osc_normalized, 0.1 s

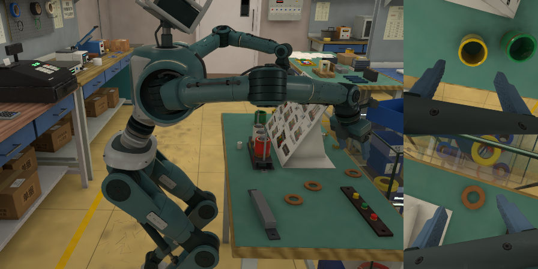R 620 -195 89, 36 21 -91, 49 -87 -1, 74. L 489 325 106, -1 1 -100, -100 1 1, 74. Base. Camera 158 -1161 525, -1 93 -37, 100 1 0

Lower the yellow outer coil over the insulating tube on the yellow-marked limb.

[0.000, 0.000, 0.000, 0.000, 0.000, 0.000, -0.34, 0.000, -0.008, -0.019, 0.000, 0.000, 0.000, -0.34, 0.000, 0.000, 0.000]
